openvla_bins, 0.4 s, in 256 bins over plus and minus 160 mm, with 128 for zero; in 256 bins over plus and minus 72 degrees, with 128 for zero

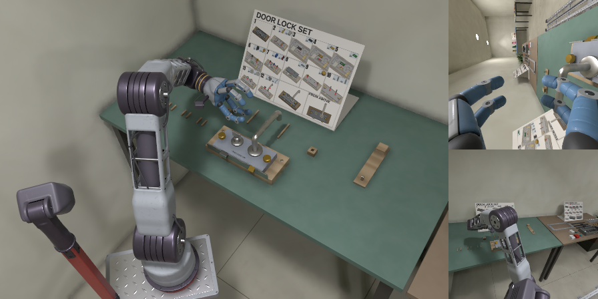R 68 -126 1301, 79 50 -35, 1 56 83, 59, tips 18 -37 139, 18 38 138, -18 38 138, -18 -38 138. Base. Camera 1143, -10 -63 -77

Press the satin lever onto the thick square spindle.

done
